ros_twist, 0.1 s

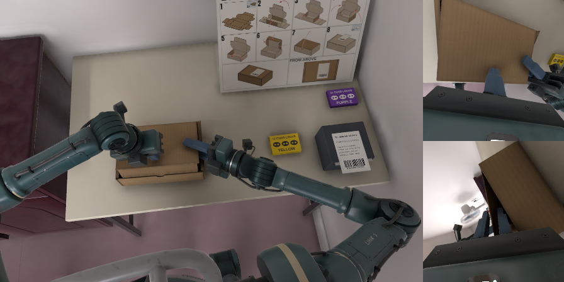R 455 -129 876, 66 72 -20, -32 3 -95, 18. L 443 -37 909, 3 -27 -96, -21 -94 26, 0. Base. Camera 116 -96 1709, 37 -10 -92, -30 -95 -1

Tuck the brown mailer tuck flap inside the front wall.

right_twist: {linear: {x: 0.000, y: 0.000, z: 0.000}, angular: {x: 0.00, y: 0.00, z: 0.00}}
right_gripper: {position: 0.022}
left_twist: {linear: {x: 0.000, y: 0.000, z: 0.000}, angular: {x: 0.00, y: 0.00, z: 0.00}}
left_gripper: {position: 0.000}
cmd_vel: {linear: {x: 0.000, y: 0.000}, angular: {z: 0.00}}
